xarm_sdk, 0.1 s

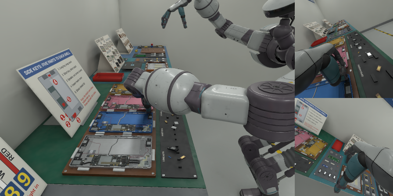R 649 -418 360, 0 0 -100, 100 0 0, 119, tips 21 -14 152, 30 130 154, 6 130 155. L 772 129 6, -15 -17 -97, -21 97 -14, 0, tips 24 -45 133, 27 -71 136, 9 -55 85. Base. Camera 693 970 444, 9 -91 -41, -100 -10 -1
right.set_servo_cartesian([648.5, -418.3, 359.7, -180.0, 0.0, 90.0])
right.set_gripper_position(850)
right.move_thumb(21.3, -13.6, 151.9)
right.move_index(29.9, 129.6, 153.6)
right.move_middle(5.7, 130.3, 154.5)
left.set_servo_cartesian([772.1, 129.4, 5.9, -172.0, -10.1, -169.4])
left.set_gripper_position(0)
left.move_thumb(24.4, -44.9, 133.0)
left.move_index(27.2, -70.8, 135.6)
left.move_middle(8.5, -54.6, 84.6)
base.move(0.0, 0.0, 0.0)

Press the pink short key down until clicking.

right.set_servo_cartesian([648.5, -418.4, 359.8, -179.9, 0.0, 90.0])
left.set_servo_cartesian([771.9, 129.4, 5.9, -172.0, -9.9, -169.4])
left.move_thumb(24.4, -44.7, 133.8)
left.move_index(26.8, -72.7, 135.7)
left.move_middle(8.5, -53.8, 90.0)
